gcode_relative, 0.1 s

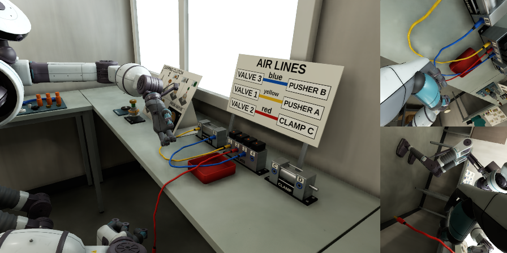R 420 -595 761, 71 60 -37, -66 75 -5, 12, tips 24 35 133, 26 81 135, 9 54 93. L 612 -476 990, -19 -98 3, 1 2 100, 25, tips 21 -35 153, 30 -81 155, 6 -81 155. Camera 280 -1184 1320, 47 80 -37, 86 -50 0

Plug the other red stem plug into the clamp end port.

T1 G91 G1 X-0.8 Y1.0 Z-7.7 A1.8 B1.1 C-2.0 S12.6
T2 G91 G1 X0.0 Y-0.1 Z0.0
